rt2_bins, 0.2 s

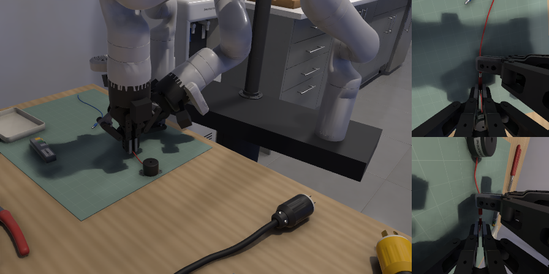R 620 24 35, 75 -37 -54, 55 -9 83, 5. L 656 64 38, -10 -11 -99, -93 35 5, 4. Camera 1126 512 418, -75 -44 -49, -54 84 7

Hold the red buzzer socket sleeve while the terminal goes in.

0 128 132 128 128 128 129 255 127 125 129 126 128 127 255
